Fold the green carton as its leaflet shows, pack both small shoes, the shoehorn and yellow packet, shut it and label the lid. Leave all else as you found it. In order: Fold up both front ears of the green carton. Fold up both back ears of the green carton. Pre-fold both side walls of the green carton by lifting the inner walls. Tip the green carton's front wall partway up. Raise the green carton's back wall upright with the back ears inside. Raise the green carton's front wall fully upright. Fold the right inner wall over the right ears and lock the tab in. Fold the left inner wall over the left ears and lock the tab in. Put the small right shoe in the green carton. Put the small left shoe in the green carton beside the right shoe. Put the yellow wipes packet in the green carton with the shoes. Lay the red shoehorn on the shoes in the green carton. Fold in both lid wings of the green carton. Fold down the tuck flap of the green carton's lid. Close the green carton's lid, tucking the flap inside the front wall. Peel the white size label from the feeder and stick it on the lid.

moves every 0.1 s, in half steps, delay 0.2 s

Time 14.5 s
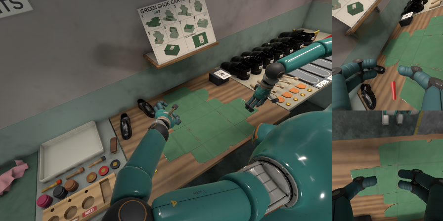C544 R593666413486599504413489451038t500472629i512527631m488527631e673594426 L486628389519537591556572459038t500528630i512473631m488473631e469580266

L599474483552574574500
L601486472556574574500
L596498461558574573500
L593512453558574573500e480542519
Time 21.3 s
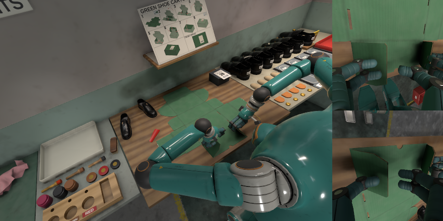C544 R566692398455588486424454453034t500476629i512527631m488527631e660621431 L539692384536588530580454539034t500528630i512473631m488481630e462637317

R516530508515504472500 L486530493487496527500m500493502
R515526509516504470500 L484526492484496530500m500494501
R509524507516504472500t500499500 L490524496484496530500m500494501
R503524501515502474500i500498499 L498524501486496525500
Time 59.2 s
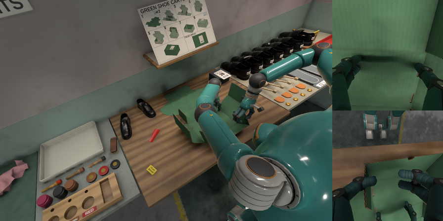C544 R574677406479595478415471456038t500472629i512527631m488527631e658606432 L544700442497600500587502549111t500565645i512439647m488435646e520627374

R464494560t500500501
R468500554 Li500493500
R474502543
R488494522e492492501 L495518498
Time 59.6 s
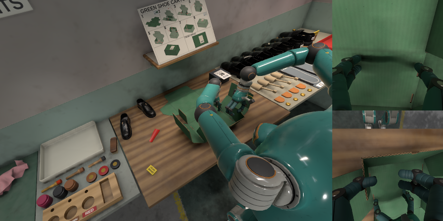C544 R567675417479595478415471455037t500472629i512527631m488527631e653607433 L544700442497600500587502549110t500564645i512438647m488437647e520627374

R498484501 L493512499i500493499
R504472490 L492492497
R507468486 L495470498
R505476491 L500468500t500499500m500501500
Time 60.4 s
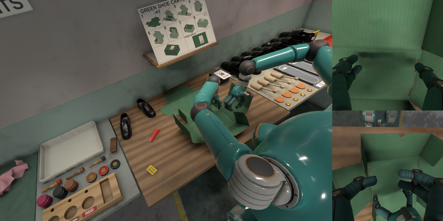C544 R567668417479595479415471455038t500472630i512527631m488527631e654603433 L543695442500600500587500549108t500562646i512435647m488440647e516625373

Lt500505499i500500499m500495499
hold
R500504500 L500504500
hold
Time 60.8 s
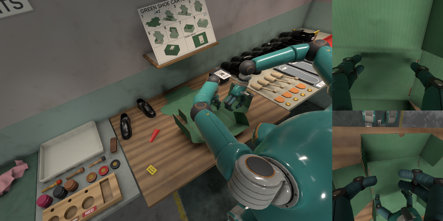C544 R567668417479595479415471455038t500472630i512527631m488527631e654603433 L543695442500600500587500549105t500561646i512438647m488439647e516625373

R500504500
hold
hold
R492504506505498496500 L484478504t500490500i500508500m500509500
R480508510511498489500 L467452509t500486500i500511500m500512500
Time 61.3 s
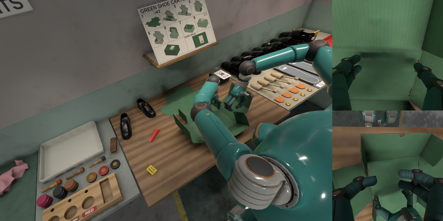C544 R567668417479595479415471455038t500472630i512527631m488527631e654603433 L543696442500600500587500549109t500563646i512437647m488437646e517625373

R466514507517500484500 L448438510i500511500m500512500
R459524500522500485500 L439440504502500499500i500511500m500512500
R453536487524500486500 L428448493i500511500m500512500
R450542477525500488500 L420456483504500500500t500498500i500511500m500512500
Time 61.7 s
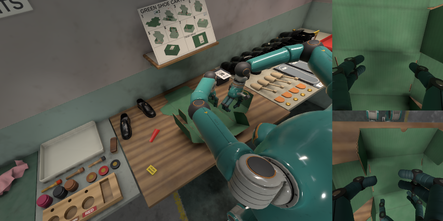C544 R562671419487598487414483452038t500472630i512527631m488527631e641603434 L535685444500600500587500549086t500551646i512447647m488449646e510619373

R448542474521500489500e409506490 L415468477504500500500t500495500i500511500m500512500
R453536474517500493500e421506487 L413476473504500500500t500492500i500512500m500512500
R460530477 L414486470504500500500t500491500i500512500m500505500
R468526481 L418494469504500500500t500491500i500505500m500505500
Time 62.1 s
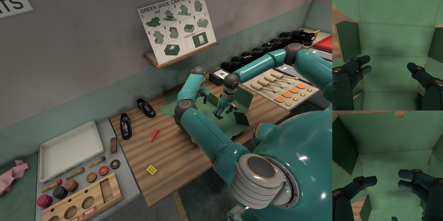C544 R552679415496600504413498451038t500472630i512527631m488527631e622604432 L517676440500600503587499549070t500547646i512460647m488462646e495615365

R472518485 L428496471504500500500t500489500i500505500m500504500
R478514488 L443498478t500498500m500503500
R488508492 L467500488t500490498i500511498m500510498
Lt500498500i500501500m500501500
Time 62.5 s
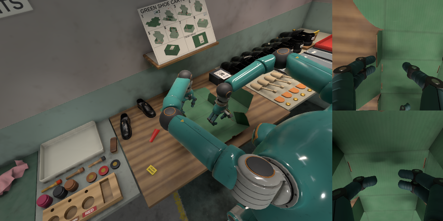C544 R545684411497600506413500451038t500472630i512527631m488527631e615607430 L501675434499600507587497549051t500536646i512468647m488469647e483614357

L500500500500500500500t500490498i500506499m500506499
Lt500499501i500496501m500497501
L500500500i500497500
hold
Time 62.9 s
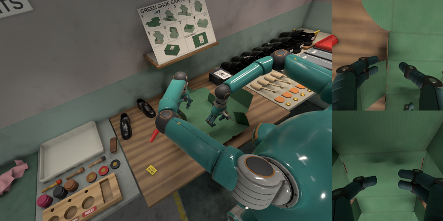C544 R544685410496600506413500451038t500472630i512527631m488527631e615608430 L498675433499600507587497549039t500530645i512474646m488473646e482614356

Lt500501500
R500500500 L501498502m500499500
hold
hold
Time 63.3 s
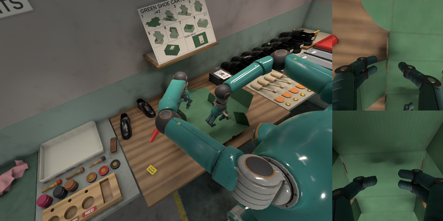C544 R544685410496600506413500451038t500472630i512527631m488527631e615608430 L498675433499600507587497549043t500531646i512470646m488471647e482614356

hold
Rt500498502i500502502m500502502
Rt500490509i500512510m500512510
Rt500475516i500529516m500529516
Rt500462514i500536514m500536514
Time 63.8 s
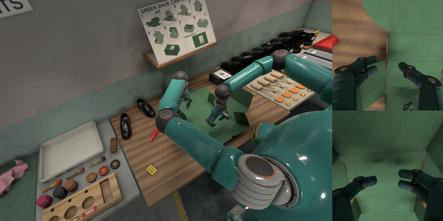C544 R544685410496600506413500451043t500469633i512530634m488530634e615608430 L498674433499600507587497549044t500531645i512470646m488470647e482614356

Rt500464507i500531507m500531507
hold
Rt500488498i500511499m500511499
hold
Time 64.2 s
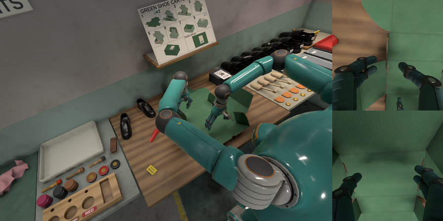C544 R544685410496600506413500451121t500429647i512568647m488568647e615608430 L498674433499600507587497549044t500531645i512470646m488470647e482614356

hold
R500508500t500507500i500495500m500495500 L500508500t500495500i500505500m500505500
R498518501t500506500i500489500m500489500 L500514500
R498524501t500506500i500495500m500493500 L500516500t500495500m500505500
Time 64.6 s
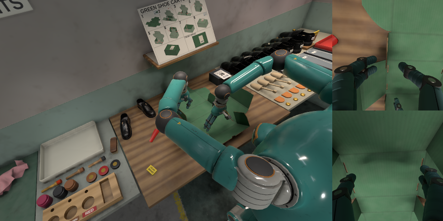C544 R544685410496600506413500451126t500426645i512573647m488573647e615608430 L498675433499600507587497549043t500530645i512471646m488471647e482614356

R500522500t500504500i500496500m500496500 L500514500t500495500i500505500m500505500
R499522498i500498500m500499500 L500516500t500495500i500505500m500505500
R499524498t500503500 L500518500t500495500m500505500
R500522500t500499500i500499500 L501516502t500495500i500504500m500505500
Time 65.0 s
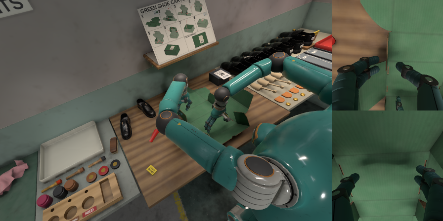C544 R544690410496600506413500451114t500433646i512565647m488564647e614611430 L498678433499600507587497549030t500524645i512477646m488477647e482616356

R500522500t500504501i500497501m500496501 L501516502t500495500i500504500m500505500
R499522498t500501500i500500499m500499500 L500516500t500495500i500504500m500505500
R499524498t500505501i500497501m500497501 L499516498t500495500i500504500m500505500
R498522501t500508501i500494501m500495501 L500514500t500495500i500504500m500505500
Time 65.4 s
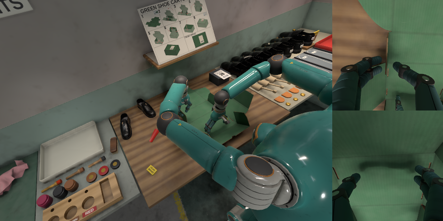C544 R543695410496600506413500451109t500436646i512562647m488562647e613614429 L498682433499600507587497549019t500518645i512481646m488483647e483618356

R498522501t500500499i500501499m500501499 L501516502t500495500i500504500m500505500
R500522500i500502499 L500516500t500495500i500504500m500505500
R500522500t500495499i500504499 L500516500t500495500i500504500m500505500
R502520499501500497500i500505500 Lt500495500i500504500m500505500
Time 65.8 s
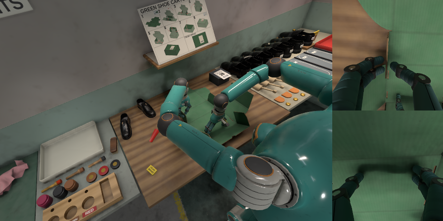C544 R543699410496600506413499451104t500438646i512559647m488561647e613617429 L498685433499600507587497549008t500512645i512486646m488488647e483619356

R502520499i500506500e490502496 Lt500495500i500505500m500505500
R502520499t500498500i500507500 Lt500499500i500505500m500501500
Ri500508500 Lt500501500i500505500
Ri500509500 Lt500499499i500501500m500502499
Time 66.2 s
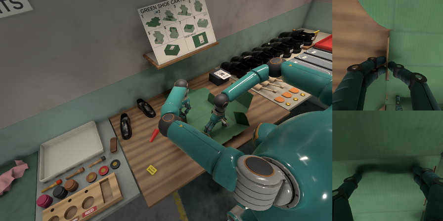C544 R543699410495600505413498451107t500437646i512559647m488563646e613616429 L498686433499600507587497549001t500508646i512490647m488491647e484620356

Ri500510499 Lt500492497i500503499m500506498
Rt500498499i500511499 Lt500486494i500506497m500510496
L502498495503500501500t500483492i500510495m500513495
Rt500498500i500508499 L512494482505500502500t500485493i500511495
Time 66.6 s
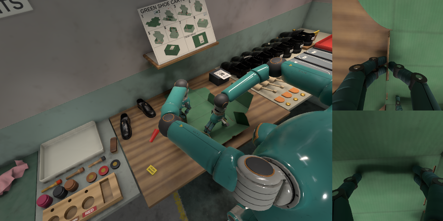C544 R543699410496600505413499451109t500436646i512563646m488563646e613616429 L498686433499600507587497549000t500507645i512491647m488492647e484620356

L522494469506500504500m500513494
L527498465506500504500
Ri500501500 L528502463505500502500i500510496
Ri500498501 L528508463505500502500
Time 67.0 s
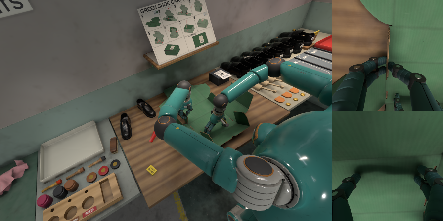C544 R543699409496600505413499450115t500434645i512569646m488563646e612616428 L502685429496599512587497549000t500507645i512492646m488492647e478619352

Ri500497501 L527516461503502503500
Rt500501501i500498501m500499501 L526524459503502501500
Rt500506501i500494502m500496501 L525532460503500501500
Rt500510502i500491503m500493502 L522538463503500501500t500485492i500508498
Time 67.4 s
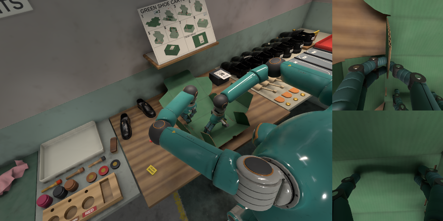C544 R543699409496600506413500450115t500434645i512569646m488563646e612616428 L506686422493598519587497549000t500507646i512493645m488493647e474619347

R503514503t500512502i500489503m500491502 L517544467503500501500
R503504503 L514548471503502503500
R503490503t500512502 L512546476502502504500
R502470504 L507540484501500502500
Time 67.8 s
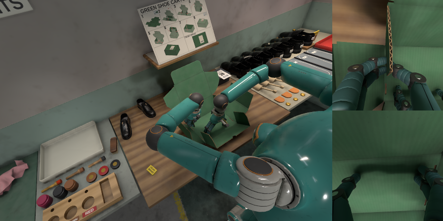C544 R543699409496600506413500450108t500438646i512567646m488560647e612616428 L511691416491597524587496549000t500507645i512492644m488493647e472622343

R499464503t500502500m500499500 L501528493501500502500
R498478501t500490498i500503498m500508498 L498520496500500500500
Ri500504498
Rm500507499 L498516501
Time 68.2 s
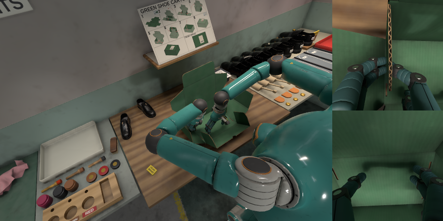C544 R543693409497600506413500451096t500444647i512559648m488556648e613613429 L512694413489596527587497548000t500507645i512492644m488493647e471624342

hold
Rt500499500
Li500507499m500513493
R499504503
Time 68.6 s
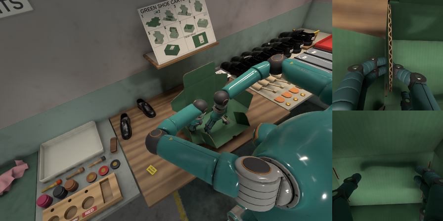C544 R543693409497600506413500451110t500436645i512563646m488563647e613613429 L512695413489596527587497549000t500507645i512492644m488493647e471624342

hold
R499504503
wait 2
R518470508502500504500t500505500i500495500m500496500 L497516499
R536436513504500505500t500513500i500488500m500489500 L497518499
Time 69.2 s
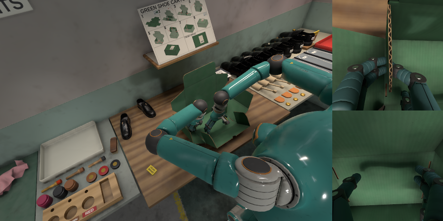C544 R543694410497600506413500451110t500436645i512563646m488563647e613613429 L512695413489596527587497548000t500507645i512492644m488492647e471624342

R548416517507500506500i500488500m500489500 L497518499498500501500
R552412516507500506500t500509500i500488500m500489500e568436513 L498520501
R557412518507500508500t500505500i500488500m500489500e577436509 L498520501
R565420517507500508500t500503500i500488500m500488500e586444504 L496518500i500507499m500515493
